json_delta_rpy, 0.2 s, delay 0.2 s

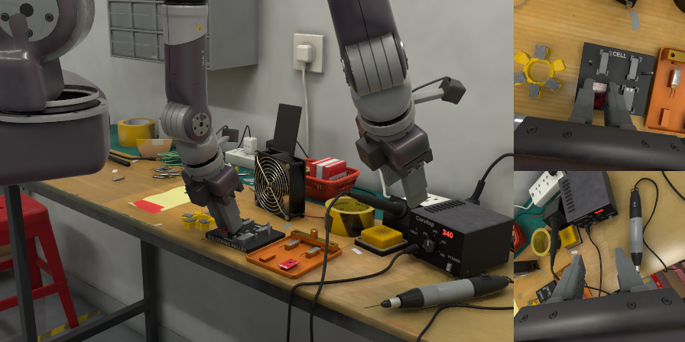R 518 -259 176, 50 26 -82, -1 -95 -31, 44. L 390 52 33, 39 15 -91, 35 -94 -1, 20. Base. Camera -43 -890 451, 44 85 -30, 89 -46 0

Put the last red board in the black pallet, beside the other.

{"right": {"position": {"x": -0.3, "y": 0.0, "z": 0.2}}, "left": {"grip": 0.37}}
